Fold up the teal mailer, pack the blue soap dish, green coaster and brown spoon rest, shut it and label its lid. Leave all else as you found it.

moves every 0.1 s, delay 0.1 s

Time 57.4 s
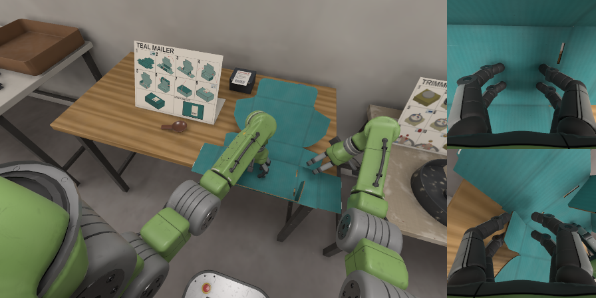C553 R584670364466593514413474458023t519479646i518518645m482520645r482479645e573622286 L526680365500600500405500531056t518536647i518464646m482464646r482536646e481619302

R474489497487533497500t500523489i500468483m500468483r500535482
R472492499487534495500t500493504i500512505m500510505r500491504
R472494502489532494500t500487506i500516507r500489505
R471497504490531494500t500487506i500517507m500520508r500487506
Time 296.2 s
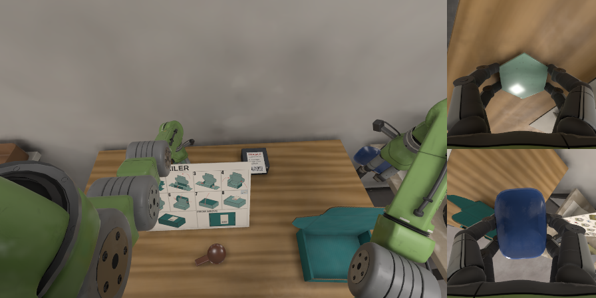C553 R607628337511597523576477561061t519460647i518536647m482528646r482474646e567605264 L446722396500600501561501421076t519549646i518457646m482458646r482550646e450615332

Rt500506500i500490499m500498500r500501500
Rt500509499i500486498m500493499r500506499
Rt500511499i500484497m500491498r500509498 L500501499
Rt500509499i500485497m500495499r500505499 L500491499
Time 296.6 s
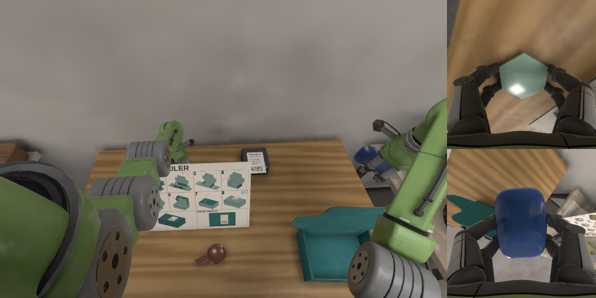C553 R607628337511597523576477561059t519460646i518536647m482525645r482478645e567605264 L446722396500600501561501421076t519549646i518457646m482458646r482550646e450615332

Rt500505499i500489498m500503500r500498500 L500477499e502515477
Rt500504500i500490499m500506501r500494501 L500460498
Rt500503500i501492499m500506501 L500447497
Ri500493499m500503501r500496501 L500456498
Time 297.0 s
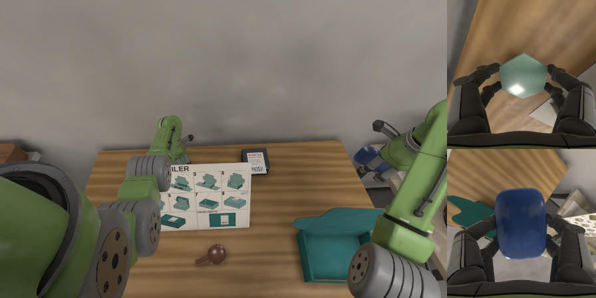C553 R607628336511597523576477561061t519459646i518536647m482528646r482474646e567606263 L446708395500600502561502421076t519549646i518457646m482457646r482549646e451619320

Rt500505500i500492499m500499500r500499500 L500479498
Rt500509499i500487498m500494499r500505499
Rt500510499i500485497m500492498r500507498
Rt500508500i500487498m500495499r500505499 L500499500
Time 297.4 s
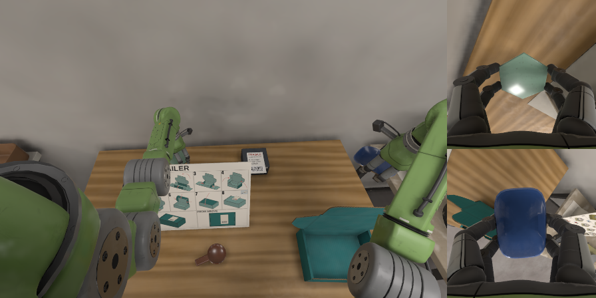C553 R607628336511597523576477561059t519461646i518536647m482525645r482477645e567606264 L446703396500600502561502421076t519549646i518457646m482457646r482549646e451618320

Rt500505500i501489498m500501500r500499500 L500481499
Rt499504500i501490498m500504501r500495501 L500455498
Rt500503500i500492499m500505501r500494501 L500439498500501500500
Rt500503500i500493499 L500436497500502500500
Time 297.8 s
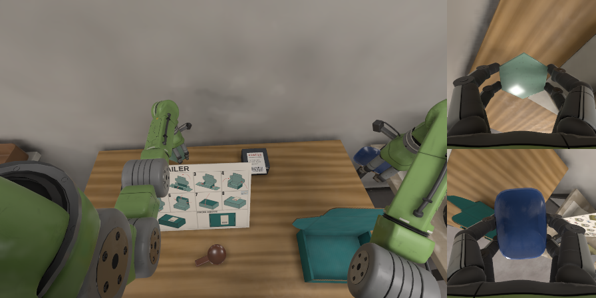C553 R607628336511597523576477561060t518460647i518536647m482528646r482474645e567606263 L446688395500600502561502420076t519549646i518457646m482457646r482549646e452614317

Rt500504500i500492499m500501500r500499501 L500437498501507500500
Rt500508499i500488498m500495499r500505499 L500437499503513501500
Rt500512499i500483497m500490498r500510498 L500437500503516501500
Rt500510499i500484497m500492498r500508498 L501437499503517501500
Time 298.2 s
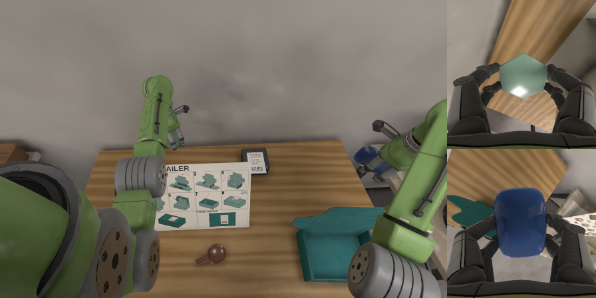C553 R607628336511597523576477561059t518461646i518536647m482525645r482477645e567606264 L446663395499600507547506412076t519549646i518457646m482457646r482549646e452606314

Rt500507500i500486498m500498500r500502500 L507438494504517502500
Rt500505500i500489498m500504501r500496501 L517442488504517502500
Rt500504500i500491499m500506502r500493502 L528449481503517501500e511488486
Rt500503500i500492499r500495501 L537457476503517501500e513496484
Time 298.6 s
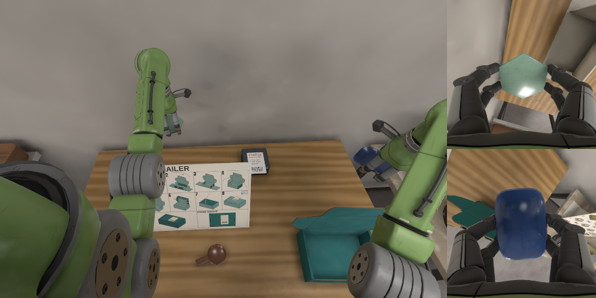C553 R607628336511597523576477561060t519460647i518536647m482526646r482476645e567606264 L453639391499599513524513404076t519549646i518457646m482457646r482549646e455599309

Ri500493499m500503500r500496501 L530473481502512501500e511502489
Rt500503500i500494499 L514488491
Rt500504500i500492499m500499500r500500499
Rt500507499i500489498m500496499r500504499
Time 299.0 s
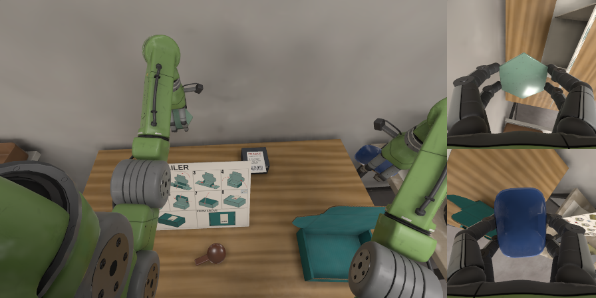C553 R607627337511597523576477561061t519459647i518536647m482529646r482473646e566605264 L460631387499599515514515402076t519549646i518457646m482457646r482549646e457598306

Rt500509499i500486498m500493499r500506499
Rt500508499r500505499 L499499498500501500500
Rt500505500i500489498m500499500r500501500 L500498497
Rt500504500i500491499m500503501r500497501 B498496502
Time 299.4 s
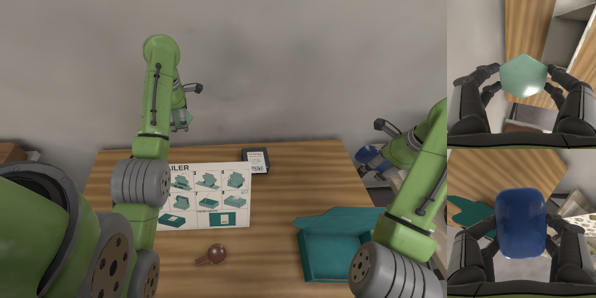C553 R607627336511597523576477561059t519460647i518536647m482525646r482477645e567605264 L460631387500599515513515402076t519549646i518457646m482457646r482549646e457598306

Rt500503500i500492499m500505501r500495501 B494489505
Rt500503500i500494499m500503500 B490481508
Rt500502500m500502500r500497500 B486475510
Rt500503500r500499500 B483468512
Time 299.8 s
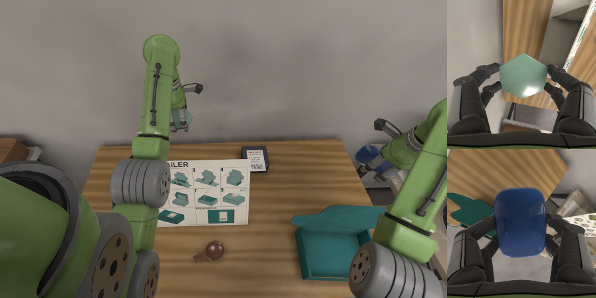C553 R608627336511597523576477561061t519459647i518536647m482529646r482473646e568605262 L461631386500599515513515402076t519549646i518457646m482457646r482549646e458598304

Rt500507499i500489498m500496499r500504499 B480462515
Rt500510499i500485497m500492498r500508498 B477456518
Rm500492498r500508498 B475451520
Rt500507500i500487498m500498500r500503500 B473446522
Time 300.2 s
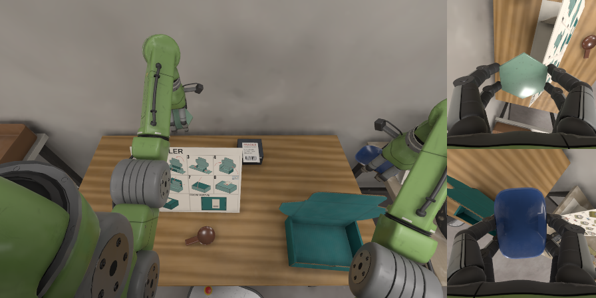C553 R607627336511597523576477561059t519461646i518536647m482524645r482478645e567605264 L461631387500599515513515402076t519549646i518457646m482457646r482549646e458598306

Rt500505500i500490498m500503501r500497501 B471442524
Rt500503500i500491499m500505502r500494502 B469440525
Rt500503500i500492499m500505501r500495501 B468438525
Rt500503500i500494499m500503500r500496500 B467435526
